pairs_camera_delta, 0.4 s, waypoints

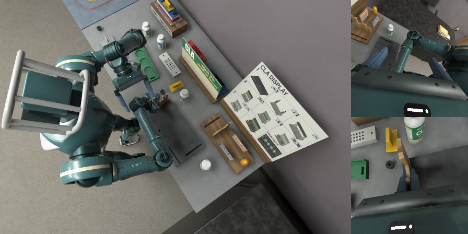R -87 -87 1185, 51 -12 85, 58 78 -23, 8. L -143 -62 817, 38 85 37, -75 52 -41, 110. Base. Camera 2005, -1 -28 -96

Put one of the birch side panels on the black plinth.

R: rotation rx=+0.0 ry=-0.1 rz=+0.0 grip=+20 | L: position x=+0 y=+0 z=+0 | base forward=+0 left=+0 turn_left=+0.0
